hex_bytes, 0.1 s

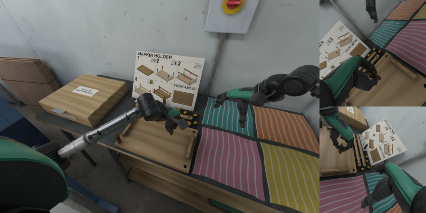R 249 355 336, 1 100 0, -47 0 88, 96, tips 15 -12 123, 21 106 124, 4 106 125, -13 107 122, -28 104 102. L 38 438 342, 1 100 0, -59 1 -81, 10, tips 15 -34 124, 23 -58 125, 6 -59 125, -11 -43 56, -22 -42 51. Base. Head 22 38. Camera 546, -2 67 74, 100 3 0

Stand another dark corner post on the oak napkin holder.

8008008008008008000008008008008008008008008008008008008008008008008B98748048117F9837FFF800800800800800800800800800800800800800800800800800800800800
